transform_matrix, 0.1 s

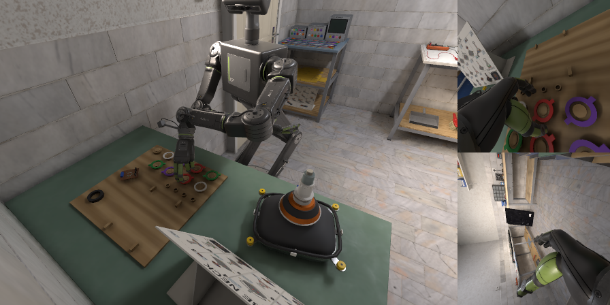R 14 256 173, -93 11 34, -12 80 -59, 96, tips 15 -12 123, 21 106 124, 4 106 125, -13 107 122, -28 104 102. L 522 158 61, 2 1 -100, -69 -73 -2, 73, tips 15 -3 125, 24 -91 126, 7 -92 126, -10 -40 66, -21 -40 59. Base. Camera 753 774 650, -47 -63 -62, -79 62 -3
right matrix: 0.333 -0.124 -0.935 0.014 0.594 0.797 0.105 0.256 0.732 -0.591 0.339 0.173; gripper: 0.096; thumb: 0.015 -0.012 0.123; index: 0.021 0.106 0.124; middle: 0.004 0.106 0.125; ring: -0.013 0.107 0.122; little: -0.028 0.104 0.102
left matrix: 0.726 -0.687 0.018 0.522 -0.688 -0.726 0.014 0.158 0.004 -0.022 -1.000 0.061; gripper: 0.073; thumb: 0.015 -0.003 0.125; index: 0.024 -0.091 0.126; middle: 0.007 -0.092 0.126; ring: -0.010 -0.040 0.066; little: -0.021 -0.040 0.059
base: 0.000 0.000 0.000

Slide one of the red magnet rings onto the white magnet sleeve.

right matrix: 0.333 -0.124 -0.935 0.014 0.594 0.798 0.105 0.257 0.733 -0.590 0.339 0.173
left matrix: 0.720 -0.694 0.017 0.523 -0.694 -0.720 0.012 0.157 0.004 -0.021 -1.000 0.048; gripper: 0.066; thumb: 0.015 -0.007 0.125; index: 0.024 -0.086 0.126; middle: 0.007 -0.087 0.126; little: -0.022 -0.040 0.059
